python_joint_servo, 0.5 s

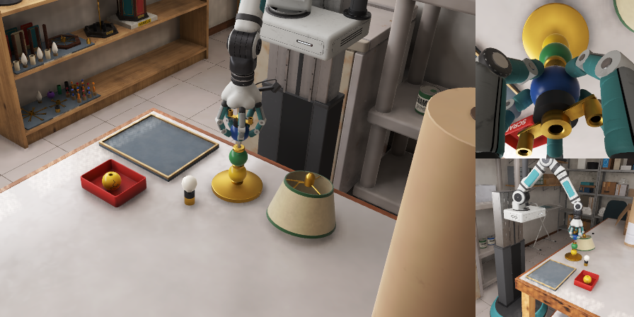R joints -19 31 115 0 34 15, 511 153 196, 0 0 -100, 100 6 0, 47, tips 0 -31 145, 30 -10 145, 19 26 145, -19 26 145, -30 -10 145. Torso joints 897. Base. Camera 1581 910 1005, -67 -48 -57, -60 80 4
arm.servo_j([-0.326, 0.547, 2.004, -0.004, 0.594, 0.269])
arm.gripper.move(0.047)
arm.move_thumb(0.000, -0.031, 0.145)
arm.move_index(0.030, -0.010, 0.145)
arm.move_middle(0.019, 0.026, 0.145)
arm.move_ring(-0.019, 0.026, 0.145)
arm.move_little(-0.030, -0.010, 0.145)
torso.move(0.897)
base.move(0.000, 0.000, 0.000)

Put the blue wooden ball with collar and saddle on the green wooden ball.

arm.servo_j([-0.327, 0.609, 1.995, -0.005, 0.539, 0.270])
arm.gripper.move(0.034)
arm.move_thumb(0.000, -0.030, 0.145)
arm.move_index(0.027, -0.009, 0.145)
arm.move_middle(0.017, 0.024, 0.144)
arm.move_ring(-0.017, 0.024, 0.144)
arm.move_little(-0.027, -0.009, 0.144)
